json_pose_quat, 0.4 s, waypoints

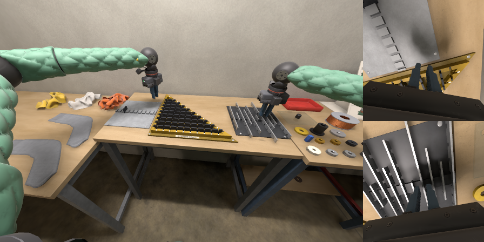R 710 -367 42, 0 -1 -100, -1 -100 1, 16. L 788 239 74, 0 0 -100, 87 -50 0, 15. Base. Head 6 39. Camera 147 8 415, 77 9 -63, 11 -99 0
{"right": {"position": [0.710, -0.367, 0.042], "rotation": [0.003, 1.000, -0.003, 0.001], "gripper": 0.016}, "left": {"position": [0.788, 0.239, 0.074], "rotation": [0.001, 0.865, 0.502, 0.002], "gripper": 0.015}, "base": [0.000, 0.000, 0.000], "head": [0.108, 0.673]}

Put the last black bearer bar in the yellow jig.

{"right": {"position": [0.711, -0.367, 0.042]}, "left": {"position": [0.750, 0.320, 0.073], "rotation": [0.001, 0.964, 0.265, -0.001]}}
